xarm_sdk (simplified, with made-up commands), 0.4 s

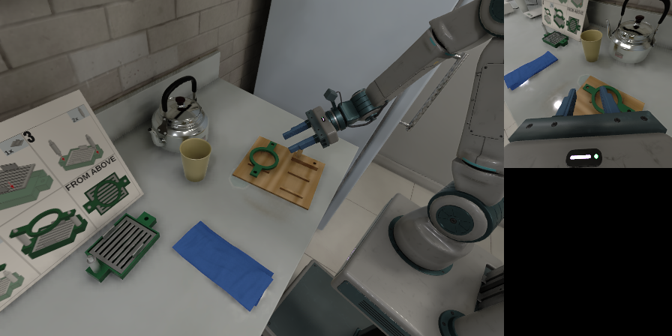R 478 42 143, 46 68 -57, 83 -56 1, 44. Camera 228 601 646, 37 -58 -73, -73 -67 16
arm.set_servo_cartesian([478.2, 42.1, 143.1, 178.8, -55.1, 57.0])
arm.set_gripper_position(343)

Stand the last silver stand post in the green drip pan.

arm.set_servo_cartesian([464.0, -50.5, 124.3, 178.8, -54.6, 50.5])
